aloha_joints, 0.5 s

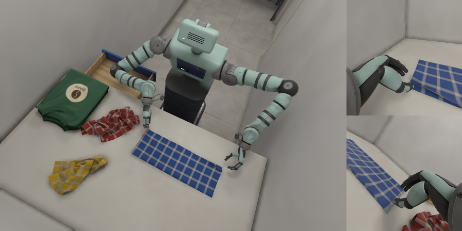R joints 61 50 -40 130 46 -88 92, 552 -72 894, 39 26 -88, 87 19 45, 31, tips 13 17 104, 18 60 105, 4 61 105. L joints 12 117 -20 116 30 -20 156, 553 417 888, 48 -52 -71, -74 -67 -1, 30, tips 13 -18 105, 18 -61 105, 3 -61 105. Torso joints 133. Base. Camera 935 153 1898, -44 -11 -89, -42 90 10
[0.203, 2.041, -0.351, 2.030, 0.515, -0.353, 2.726, 0.37, 0.013, -0.018, 0.105, 0.018, -0.061, 0.105, 0.003, -0.061, 0.105, 1.057, 0.872, -0.702, 2.263, 0.804, -1.531, 1.606, 0.38, 0.013, 0.017, 0.104, 0.018, 0.060, 0.105, 0.004, 0.061, 0.105, 0.133, 0.000, 0.000, 0.000]

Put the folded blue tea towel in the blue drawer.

[0.248, 2.076, -0.414, 2.040, 0.456, -0.328, 2.796, 0.37, 0.013, -0.018, 0.105, 0.018, -0.061, 0.106, 0.003, -0.060, 0.105, 1.062, 0.874, -0.697, 2.272, 0.819, -1.547, 1.612, 0.38, 0.013, 0.017, 0.104, 0.018, 0.060, 0.105, 0.004, 0.061, 0.105, 0.133, 0.000, 0.000, 0.000]
